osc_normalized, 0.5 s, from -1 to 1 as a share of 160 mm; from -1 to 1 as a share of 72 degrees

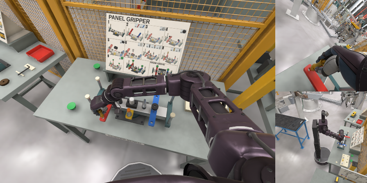R 413 128 133, 2 8 -100, 4 100 8, 8, tips 13 25 104, 21 46 106, 6 45 105, -9 36 47, -18 35 43. Base. Head -8 55. Camera 123 -12 690, 57 -8 -82, -14 -99 0

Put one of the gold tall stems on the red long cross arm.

[-0.004, 0.008, -0.034, -0.006, 0.001, 0.000, 1.00, 0.000, 0.000, 0.000, 0.001, -0.005, -0.006, 0.000, 0.000, 0.000, 0.000, 0.000, 0.000, 0.000, 0.000, 0.000, 0.000, 0.000, 0.000, 0.000, 0.000]
